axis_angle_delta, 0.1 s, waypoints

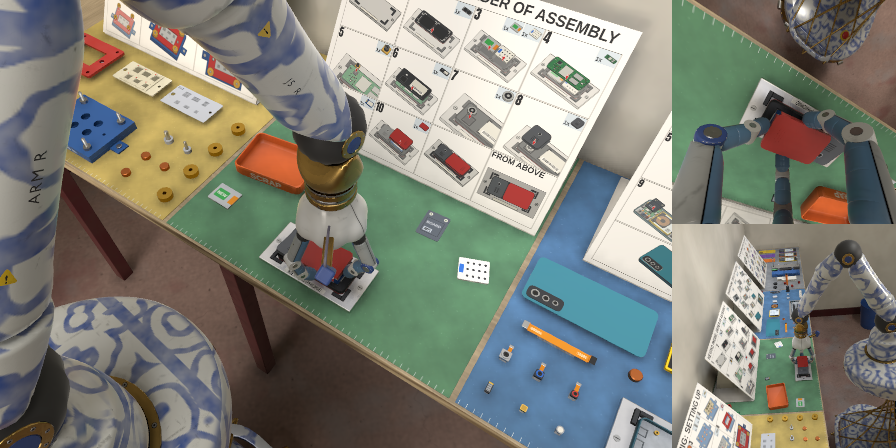R 423 -16 38, 0 0 -100, -11 99 0, 45, tips 0 -26 144, 31 15 146, -29 14 146. Base. Camera 141 -272 647, 44 39 -81, 65 -76 -1

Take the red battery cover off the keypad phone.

position: 0.0 0.0 0.1; rotation: -0.23 -0.96 -0.18 0.4; gripper: 3.0; thumb: 0.0 0.7 -0.3; index: -3.1 -0.6 -1.2; middle: 2.9 -0.6 -1.2
base: 0.1 0.0 0.0
